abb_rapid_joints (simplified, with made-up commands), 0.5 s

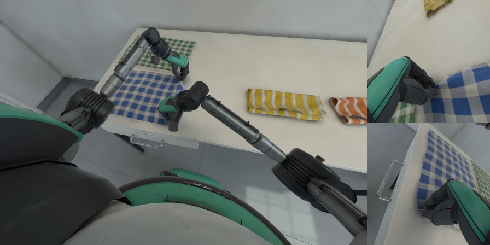R joints 46 8 -66 101 43 -70 -7, 353 172 795, 1 1 -100, 18 98 1, 0, tips 14 41 125, 21 51 126, 4 43 124, -13 47 122, -28 49 109. L joints 49 30 -28 71 72 -79 -57, 588 194 807, 0 -2 -100, -35 94 -2, 0, tips 17 -37 125, 21 -51 126, 3 -51 125, -13 -47 122, -28 -49 110. Torso joints 226. Base. Head 17 54. Camera 129 21 1256, 43 17 -89, 29 -96 -4
T_ROB_R: MoveAbsJ [45.6,8.2,-66.3,101.3,42.7,-69.7,-6.5], v10, fine, tool0;
T_ROB_R: g_MoveTo 0.0;
T_ROB_R: Set_thumb [14.4,41.3,124.6];
T_ROB_R: Set_index [21.1,50.6,125.7];
T_ROB_R: Set_middle [3.9,43.5,123.9];
T_ROB_R: Set_ring [-12.5,47.1,121.9];
T_ROB_R: Set_little [-28.0,49.3,109.1];
T_ROB_L: MoveAbsJ [49.4,30.0,-27.6,71.4,72.1,-79.0,-56.6], v10, fine, tool0;
T_ROB_L: g_MoveTo 0.0;
T_ROB_L: Set_thumb [16.8,-37.4,124.9];
T_ROB_L: Set_index [21.0,-51.4,125.9];
T_ROB_L: Set_middle [3.2,-50.7,125.4];
T_ROB_L: Set_ring [-12.5,-46.8,121.8];
T_ROB_L: Set_little [-27.6,-48.6,109.6];
Set_torso [225.7];
Set_base [0.0,0.0,0.0];
Set_head [17.2,54.5];

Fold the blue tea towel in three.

T_ROB_R: MoveAbsJ [45.3,12.2,-64.7,105.6,44.6,-70.9,-7.1], v40, fine, tool0;
T_ROB_R: Set_thumb [20.1,77.0,105.2];
T_ROB_R: Set_index [19.0,29.2,115.6];
T_ROB_R: Set_middle [5.3,37.8,120.4];
T_ROB_R: Set_ring [-12.5,47.3,121.8];
T_ROB_R: Set_little [-27.9,49.2,109.1];
T_ROB_L: MoveAbsJ [49.9,28.3,-28.8,72.6,70.6,-78.6,-53.9], v30, fine, tool0;
T_ROB_L: g_MoveTo 0.3;
T_ROB_L: Set_thumb [20.1,-74.7,105.4];
T_ROB_L: Set_index [18.9,-30.2,115.6];
T_ROB_L: Set_middle [4.8,-40.2,119.6];
T_ROB_L: Set_ring [-12.5,-46.8,121.7];
T_ROB_L: Set_little [-27.6,-48.5,109.5];
Set_base [0.0,-0.1,0.0];
